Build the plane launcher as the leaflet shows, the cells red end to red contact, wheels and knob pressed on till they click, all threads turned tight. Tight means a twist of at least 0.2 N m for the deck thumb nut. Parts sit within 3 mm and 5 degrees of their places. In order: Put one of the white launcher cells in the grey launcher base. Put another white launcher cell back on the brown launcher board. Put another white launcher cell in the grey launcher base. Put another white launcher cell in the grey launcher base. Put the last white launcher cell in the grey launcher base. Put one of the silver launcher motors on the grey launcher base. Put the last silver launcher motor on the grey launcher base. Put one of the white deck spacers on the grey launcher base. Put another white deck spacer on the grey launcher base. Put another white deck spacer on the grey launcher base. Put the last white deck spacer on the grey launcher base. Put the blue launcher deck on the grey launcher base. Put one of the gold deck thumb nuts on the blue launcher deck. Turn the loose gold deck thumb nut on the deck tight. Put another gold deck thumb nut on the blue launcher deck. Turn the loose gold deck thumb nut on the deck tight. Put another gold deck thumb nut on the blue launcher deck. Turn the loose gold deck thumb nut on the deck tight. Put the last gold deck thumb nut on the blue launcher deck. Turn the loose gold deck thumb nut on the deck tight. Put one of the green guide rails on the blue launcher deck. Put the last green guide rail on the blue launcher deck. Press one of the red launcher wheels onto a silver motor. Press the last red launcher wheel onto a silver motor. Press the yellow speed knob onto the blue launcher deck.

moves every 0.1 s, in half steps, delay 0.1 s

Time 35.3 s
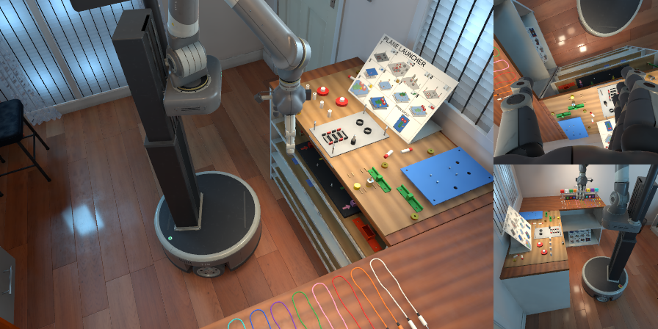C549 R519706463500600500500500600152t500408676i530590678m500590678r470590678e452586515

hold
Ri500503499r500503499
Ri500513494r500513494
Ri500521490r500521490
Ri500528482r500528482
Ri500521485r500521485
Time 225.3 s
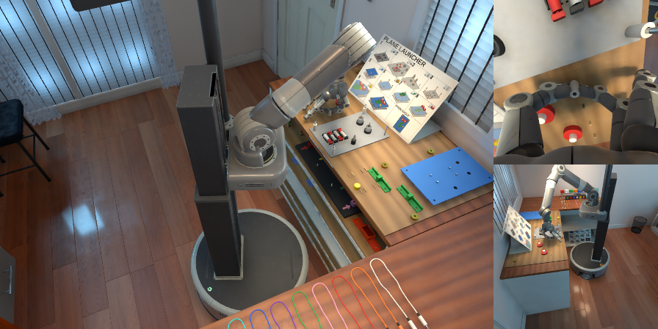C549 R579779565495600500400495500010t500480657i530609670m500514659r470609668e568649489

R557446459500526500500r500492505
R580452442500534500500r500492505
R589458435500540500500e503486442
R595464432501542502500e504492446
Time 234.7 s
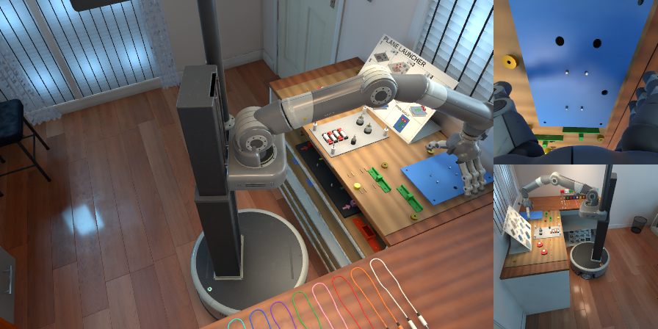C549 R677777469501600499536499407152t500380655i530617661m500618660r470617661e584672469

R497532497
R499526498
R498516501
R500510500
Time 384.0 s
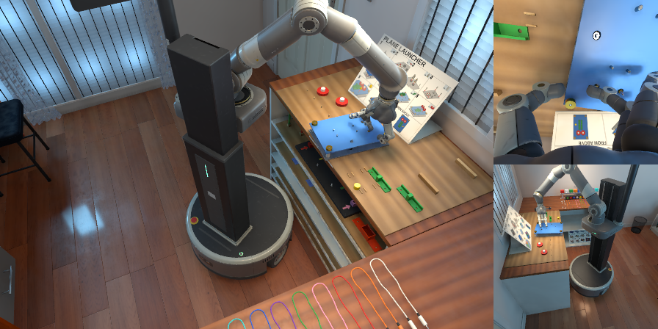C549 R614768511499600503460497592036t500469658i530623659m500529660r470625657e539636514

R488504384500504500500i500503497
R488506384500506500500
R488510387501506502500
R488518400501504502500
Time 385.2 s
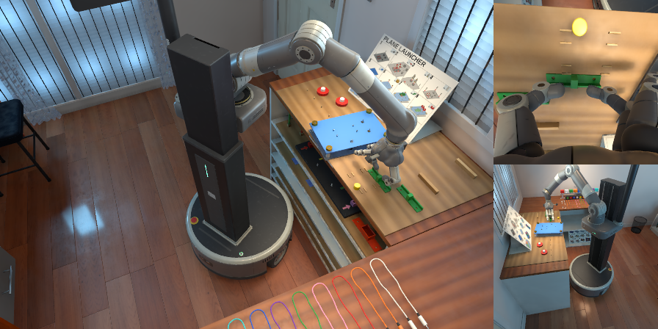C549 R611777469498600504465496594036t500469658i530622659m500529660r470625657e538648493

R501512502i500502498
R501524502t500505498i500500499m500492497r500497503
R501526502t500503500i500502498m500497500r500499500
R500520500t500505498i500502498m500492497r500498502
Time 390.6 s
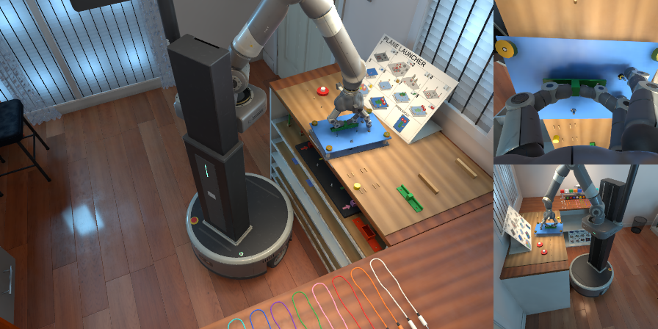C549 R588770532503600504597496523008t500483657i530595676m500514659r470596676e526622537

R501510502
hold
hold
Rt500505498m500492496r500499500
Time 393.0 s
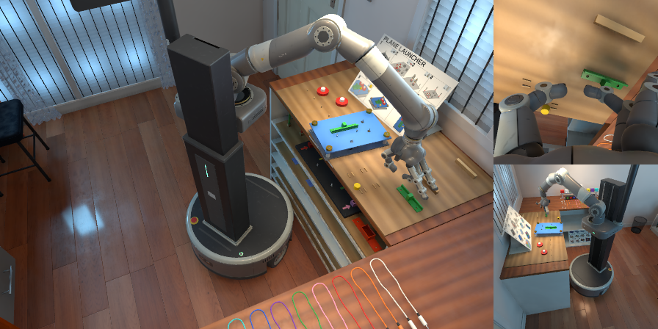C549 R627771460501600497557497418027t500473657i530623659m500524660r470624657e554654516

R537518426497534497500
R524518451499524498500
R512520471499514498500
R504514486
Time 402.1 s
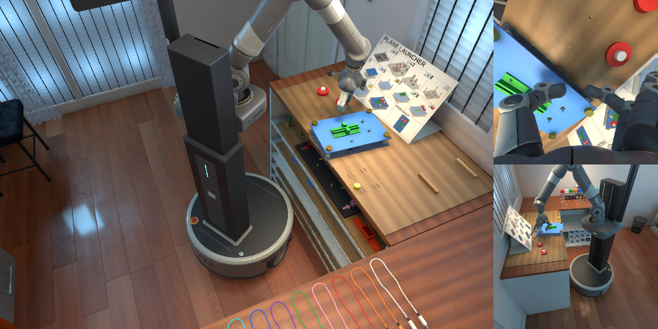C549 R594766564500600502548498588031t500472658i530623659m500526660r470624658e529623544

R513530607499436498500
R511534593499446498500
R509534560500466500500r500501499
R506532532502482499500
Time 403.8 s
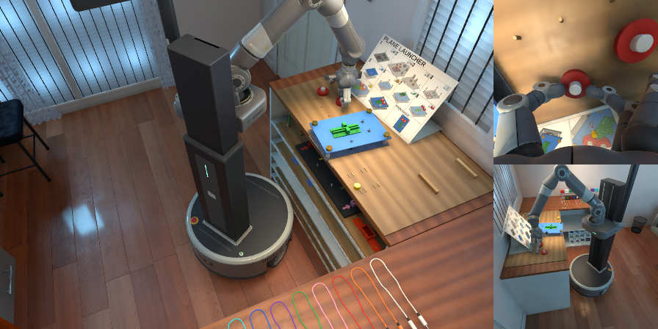C549 R598783588500600500500500600034t500470658i530625657m500528660r470623659e544637556

R498500501
hold
R500500500
Rt500505500m500496500r500502498
Rt500506500m500495500
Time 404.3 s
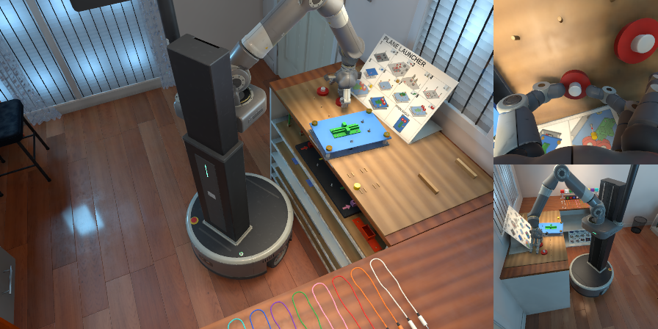C549 R598783588500600500500500600034t500470658i530625657m500528660r470623659e544638556

hold
Rt500504500m500495500
Rm500495500
Rt500502500m500495500
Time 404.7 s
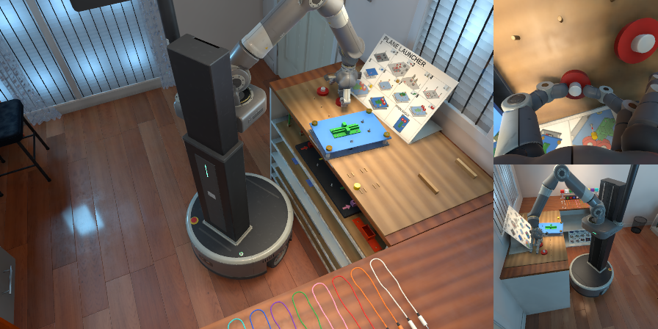C549 R598783588500600500500500600023t500475658i530625657m500522660r470622659e544638556

Rt500503500m500495500
Rt500504500m500500501
Rt500500499m500499500
Rt500505496i500496503m500490494r500501499
Rt500511493i500493506m500479488r500497502
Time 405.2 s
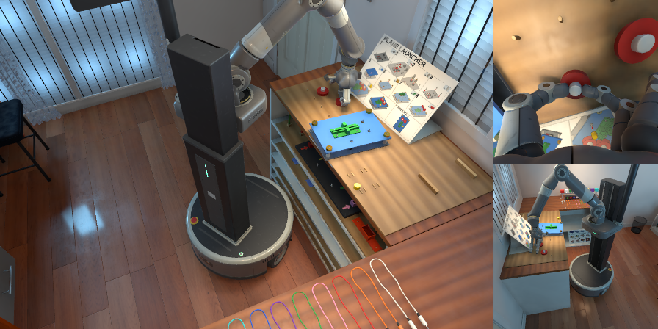C549 R598783588500600500500500600019t500477658i530625657m500519661r470622660e544637556

Rt500516491i500493506m500473483r500494505
Ri500492506m500475485r500492506
Rt500517492i500492506m500474485r500494504
R500496500i500492506r500495503
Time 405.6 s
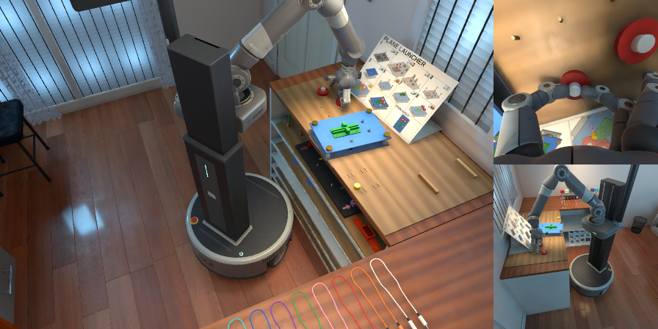C549 R598783588500600500500500600015t500478657i530616664m500516659r470612667e544638556

R502480493500498500500i500492505m500474484r500499501
R504462480500492500500t500516491i500492505r500502499
R509450453502482499500i500492505
R516448423502472499500i500492505
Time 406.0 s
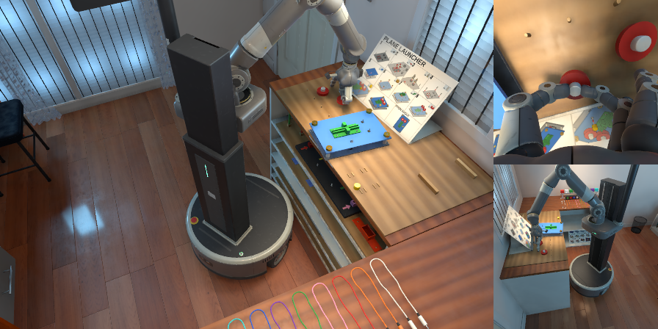C549 R598777585500600500495500600014t500479657i530607670m500517660r470607671e542635554

R522452405501466502500i500492505
R522458397501462502500
R524462395501460502500
R522466394501460502500
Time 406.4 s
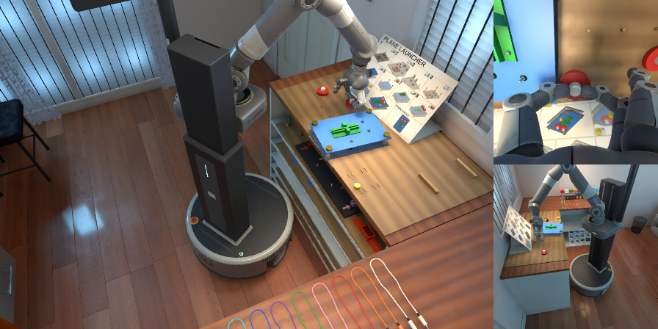C549 R603767564500600502468498595014t500479657i530599675m500517660r470608670e537629539

R523474401501464502500
R521482417501468502500
R514496443500478500500
R511506467500486500500
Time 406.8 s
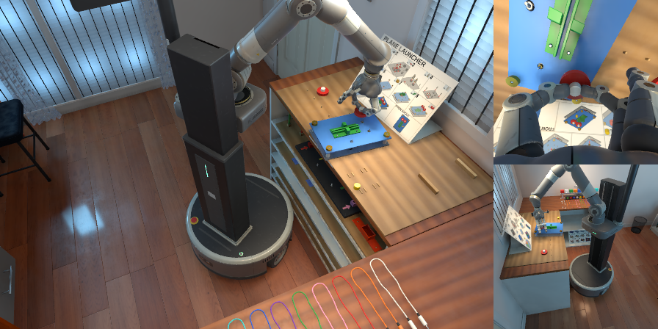C549 R608762544498600503444497583014t500479657i530598676m500517660r470608670e535629526

R507510486
R504510499
R503508503
R503506503
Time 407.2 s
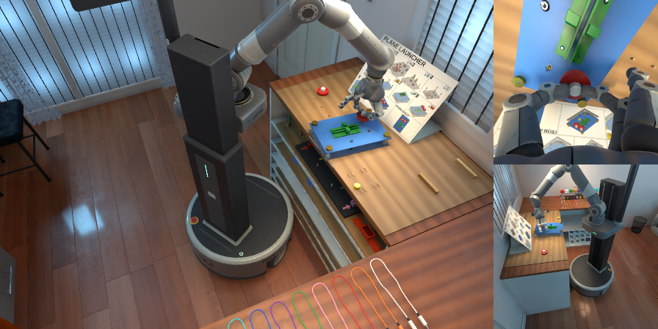C549 R609764541498600503441496581014t500479657i530598676m500517660r470608670e536631523

hold
R501502502
R501502502
hold
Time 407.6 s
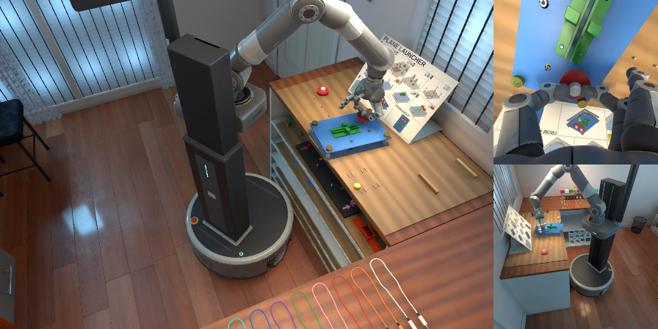C549 R609765542498600503441497581014t500479657i530598676m500517660r470608670e537631524

R500502500
hold
hold
hold
R500508500497500500500i500500499m500473482r500499500
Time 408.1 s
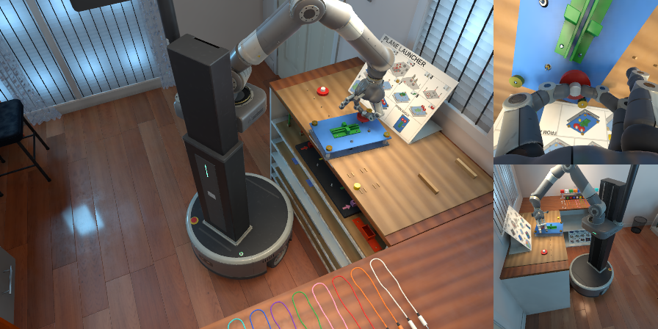C549 R610765542498600503441497581014t500479657i530598676m500517660r470608670e537632524

R499518498
R500520500
R500516500t500515492i500497501r500496502
R500514500r500494504
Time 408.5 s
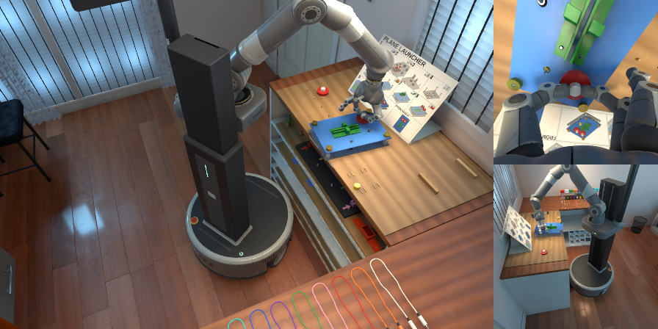C549 R610768541498600502441498581014t500479657i530597675m500517660r470607671e539633524

R501508502
hold
Rr500499500
Rr500502499
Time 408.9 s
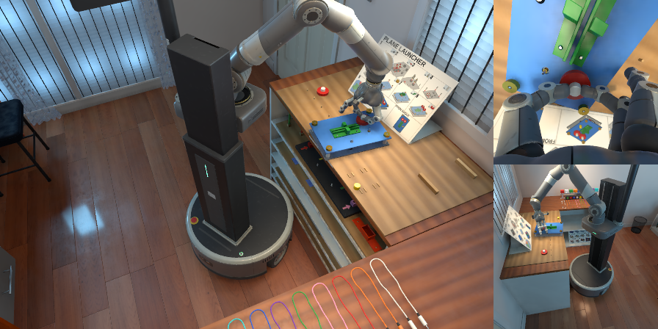C549 R610770541498600502441498581014t500479657i530595676m500517660r470601674e540634524

hold
R499502498r500499500
R500508500r500501499e505506493
R500516500e508510493
R498520501r500498501e510512499
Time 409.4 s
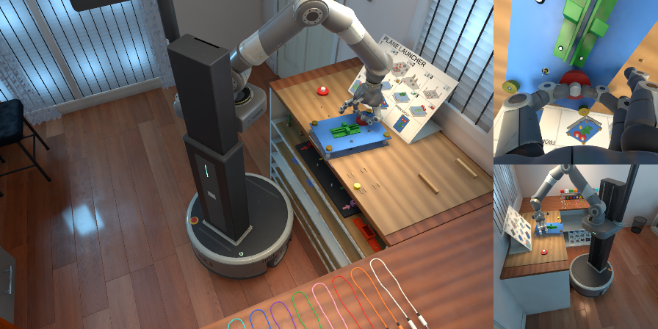C549 R610771541498600501441498581015t500479657i530594676m500517659r470601674e540634524

R498526501498498501500e513514500
R498528501t500516492m500474484
R498530501
R497530500
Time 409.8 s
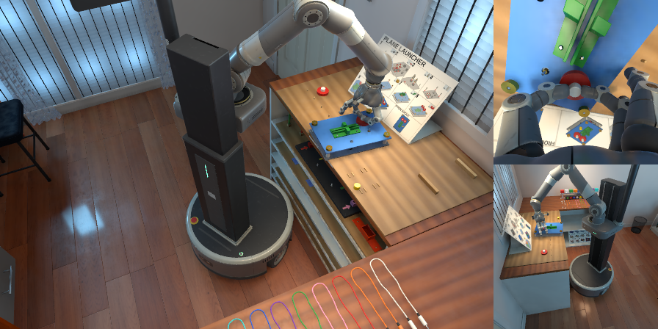C549 R610771541499600501441499580015t500479656i530594676m500517658r470600674e541635524

hold
hold
R497520503
R497510503
R498502501
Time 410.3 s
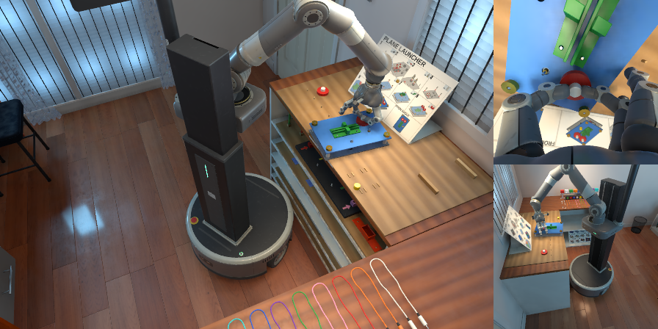C549 R610771541499600501440499580015t500479656i530594676m500517658r470600675e541635524

R498494501
R498492501
R498492501
R500494500
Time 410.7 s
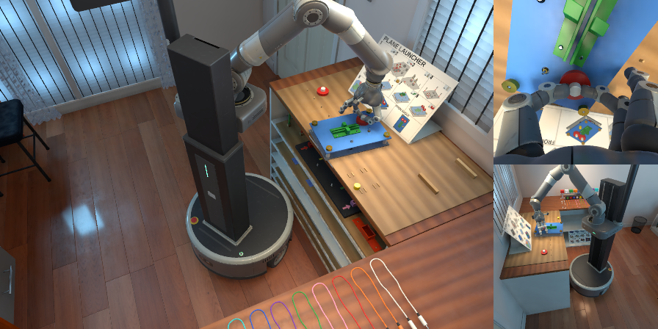C549 R610771542498600501440498580014t500479657i530594676m500517659r470600675e540635524

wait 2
R500496500t500508496m500486493
Rt500500499m500499500
Rt500498500m500501500
Rt500497500m500502500
R499496498t500497499m500503499
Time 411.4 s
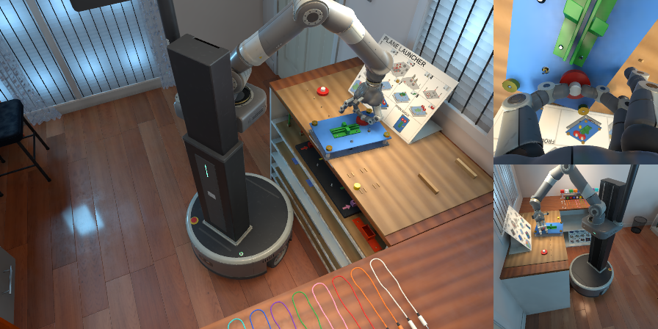C549 R610770542498600501440498580018t500477658i530594676m500518661r470600675e540634524

R497494500t500493500i500509496m500508499r500507496
R497478503500502500500t500493500i500517491m500509499r500514491
R497464508500504500500t500495501i500517491m500507500r500515490
R483464538500516500500i500516490r500514490
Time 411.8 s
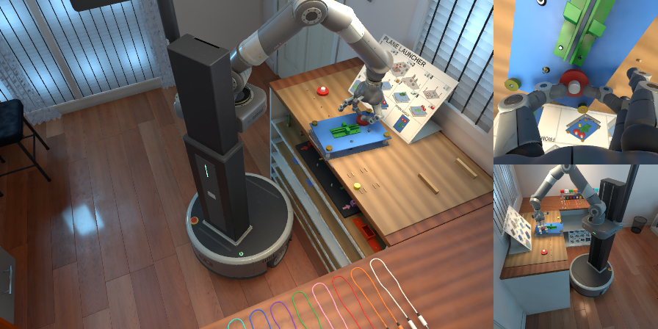C549 R609768542498600501441498581029t500472657i530602673m500525660r470605672e539633524

R466478574500532500500i500515489r500513490
R457494597499540498500i500512491r500510492
R452506604500544500500i500508493
R452514604500544500500r500503497
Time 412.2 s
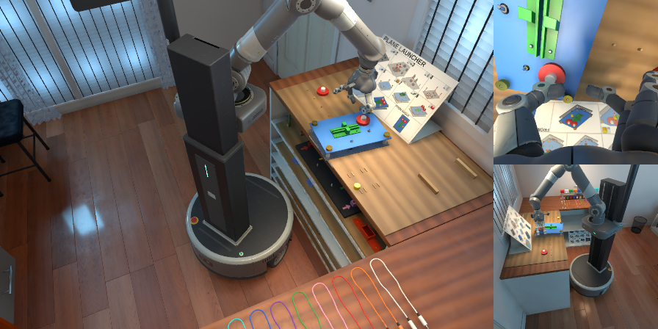C549 R603762556499600501459499591035t500469658i530621660m500528660r470621660e534627532

R452520604498544501500i500503497
R451522605498544501500r500501499
R452522604500544500500i500504496
R453522606500544500500
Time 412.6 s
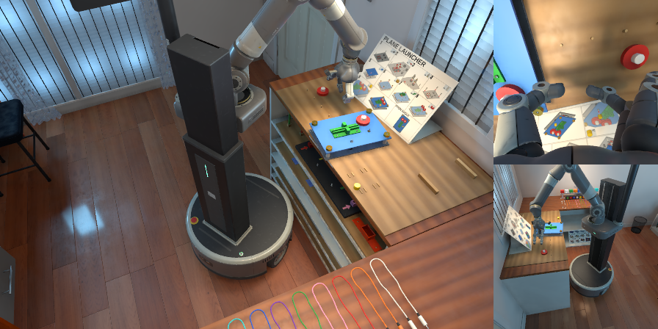C549 R592767579499600500493500600035t500469658i530622660m500528660r470624657e532626547

R454522603500544500500
R459524593500540500500i500504496
R464526578500534500500
R477524554500524500500
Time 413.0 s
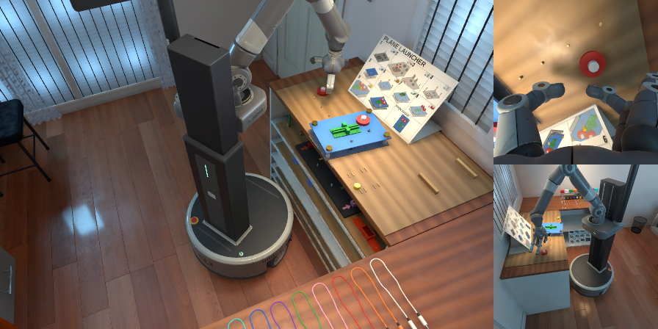C549 R582772602499600500526500597035t500469658i530622660m500528660r470625657e531628562

R489522530500514500500
R498516513502506499500
R501512502
hold
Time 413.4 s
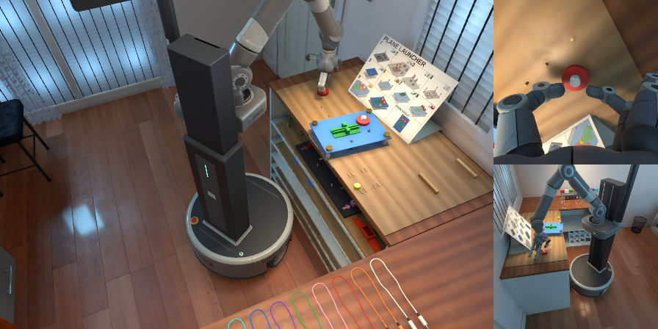C549 R579777610500600500538501592035t500469658i530622660m500528660r470625657e532631569

hold
hold
R499510498
R497522500
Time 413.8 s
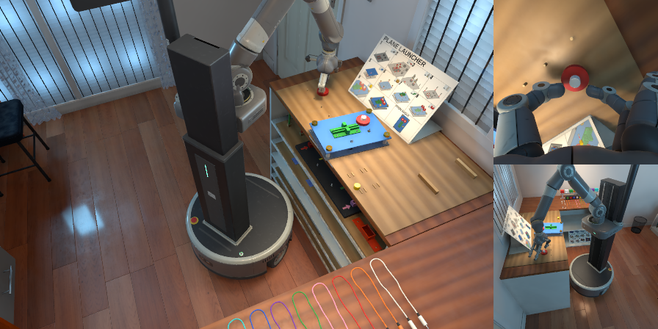C549 R579777610500600500538500592035t500469658i530622660m500528660r470625657e532631569

R496524501
R497520500
R500512500
R501508502
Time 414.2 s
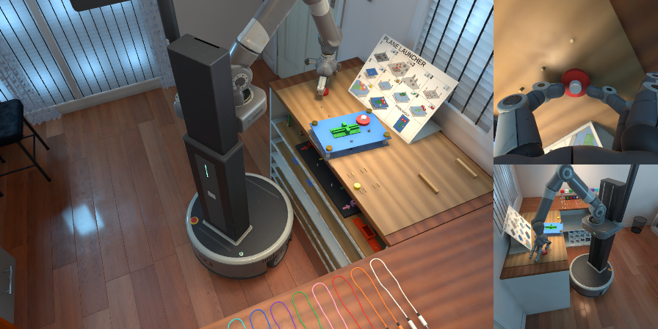C549 R578782610500600500538500592035t500469658i530622660m500528660r470625657e535634571

R500504500
hold
hold
hold
hold
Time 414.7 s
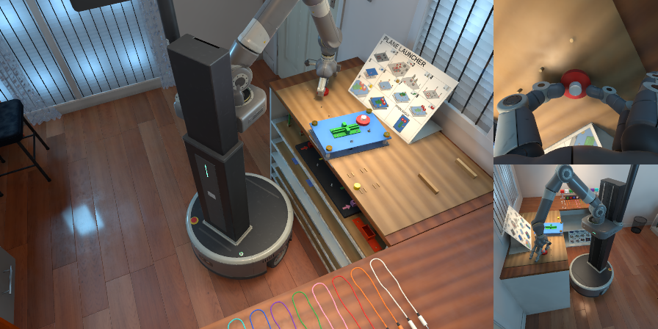C549 R579783610500600500538500593035t500469658i530622660m500528660r470625657e535634571

Rt500505500i500503497m500495500
hold
Rt500505500
Rt500504500m500495500
Rm500495500
Rt500503500m500495500
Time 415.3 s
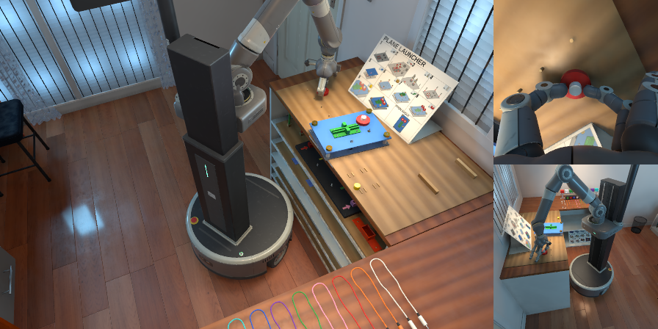C549 R579783610500600500538500593025t500474658i530621660m500523660r470625657e535634571

Rt500503499m500495500
Rt500504499m500500501
Rt500499500m500499500
Rt500505497i500502498m500490495r500497503
Rt500511494i500498501m500479488r500493506
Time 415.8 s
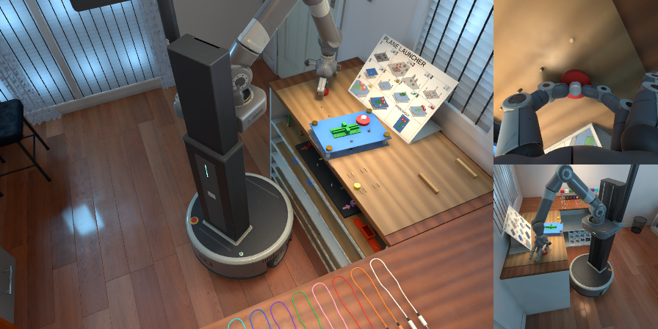C549 R579783610500600500538500593019t500477658i530621660m500519660r470625657e535634571

Rt500517490i500495504m500474483r500493506
Rt500516491i500493505r500492506
Rt500517491i500495504m500474484r500492506
R502490493i500497502r500492506
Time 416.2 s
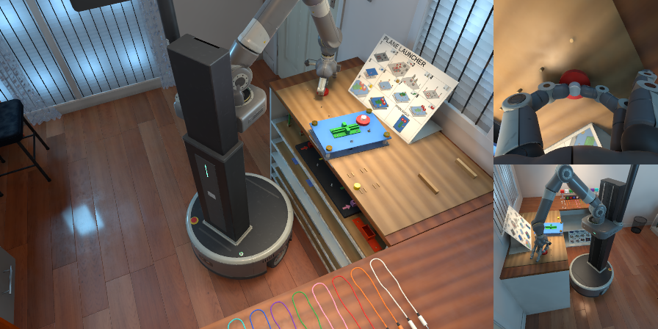C549 R579783610500600500538500593015t500478657i530611668m500516659r470617663e535634571

R502476480500502500500i500499500r500492505
R505464454500506500500r500492505
R510462423500510500500i500501499r500492505
R513466402500512500500r500492505
